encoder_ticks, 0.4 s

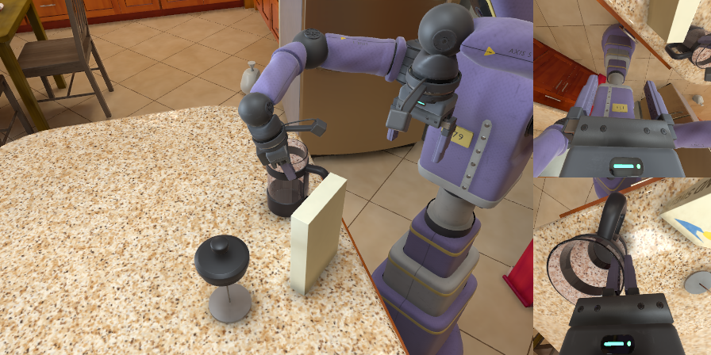R joints 109 54 -112 79 119 -93 -118, 358 -244 145, -29 23 -93, 64 76 -1, 6. L joints 138 11 -103 76 133 -98 63, 328 -6 338, 0 0 -100, 0 -100 0, 68. Torso joints 417. Camera 829 208 736, -49 -55 -68, -73 69 -3
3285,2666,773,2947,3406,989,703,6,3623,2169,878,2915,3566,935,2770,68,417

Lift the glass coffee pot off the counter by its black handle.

3285,2669,774,2952,3405,987,698,31,3624,2172,879,2927,3562,944,2772,38,417
